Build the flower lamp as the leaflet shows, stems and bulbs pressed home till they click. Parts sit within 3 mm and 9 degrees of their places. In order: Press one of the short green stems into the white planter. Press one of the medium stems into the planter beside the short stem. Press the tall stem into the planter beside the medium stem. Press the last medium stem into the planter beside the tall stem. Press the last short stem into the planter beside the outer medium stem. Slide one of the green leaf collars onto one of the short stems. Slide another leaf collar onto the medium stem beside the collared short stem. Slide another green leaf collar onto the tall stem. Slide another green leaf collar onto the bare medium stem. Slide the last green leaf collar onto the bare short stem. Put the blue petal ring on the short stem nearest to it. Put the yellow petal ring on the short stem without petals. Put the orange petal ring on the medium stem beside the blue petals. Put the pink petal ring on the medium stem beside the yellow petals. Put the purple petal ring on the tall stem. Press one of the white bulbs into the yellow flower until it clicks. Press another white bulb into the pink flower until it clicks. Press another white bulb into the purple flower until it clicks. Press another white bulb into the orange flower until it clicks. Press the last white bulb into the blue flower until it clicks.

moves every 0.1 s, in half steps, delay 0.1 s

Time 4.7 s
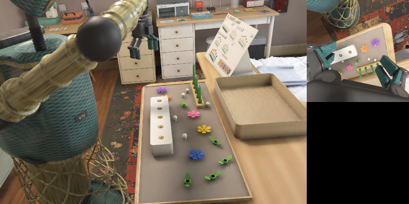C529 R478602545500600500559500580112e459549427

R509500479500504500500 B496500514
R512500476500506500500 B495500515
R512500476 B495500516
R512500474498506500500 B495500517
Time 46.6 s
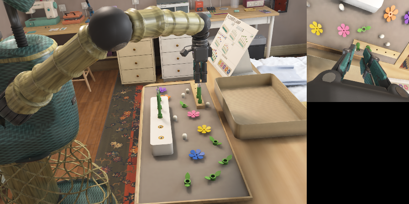C529 R537628529500600500498500600025e466545436

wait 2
R498510502
R497524504
R499542504
R500554502
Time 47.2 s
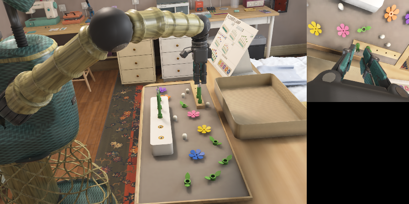C529 R537631529500600500498500600025e466546436

R500558500
R500552500
R500532500
R498512500
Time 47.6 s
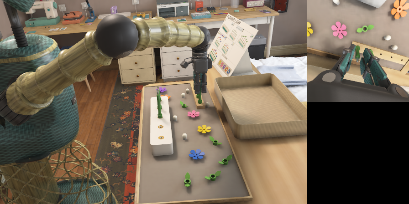C529 R537642530500600500499500600025e470551436

R498502500
hold
R502500500500500500475
hold
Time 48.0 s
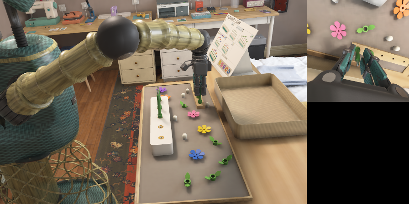C529 R537644529500600500499500600025e470551436

hold
R498500502
hold
hold
